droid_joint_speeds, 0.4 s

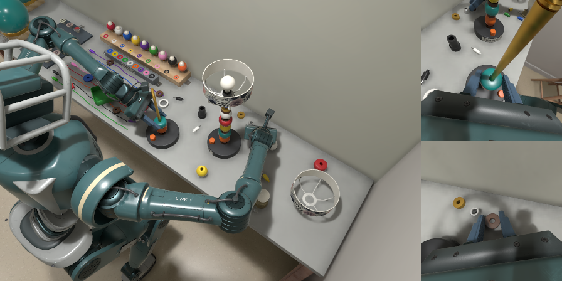R joints 90 64 -108 84 -76 28 -17, 610 -357 17, 63 32 -71, 46 -89 0, 31. L joints 100 30 -105 124 -112 36 35, 375 -68 94, 21 -68 -70, -95 -30 0, 45. Torso joints 245. Base. Camera -42 -616 1026, 42 32 -85, 60 -80 -1

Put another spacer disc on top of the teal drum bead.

[0.00, 0.00, 0.00, 0.00, 0.00, 0.00, 0.00, 0.77, 0.00, 0.00, 0.00, 0.00, -0.01, 0.00, 0.01, 0.45, 0.000, 0.000, 0.000, 0.000]
